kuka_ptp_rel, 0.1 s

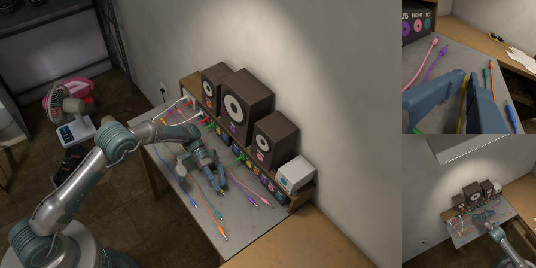R joints -26 57 77 114 -84 127, 677 70 35, 21 -90 -37, -95 -28 13, 10. Torso joints 23. Base. Camera 456 -517 1167, 16 60 -78, 95 -30 -3

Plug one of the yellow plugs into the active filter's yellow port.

PTP_REL {A1 0.23, A2 -2.84, A3 1.53, A4 -1.12, A5 0.34, A6 0.43}
GRIP(0.4)
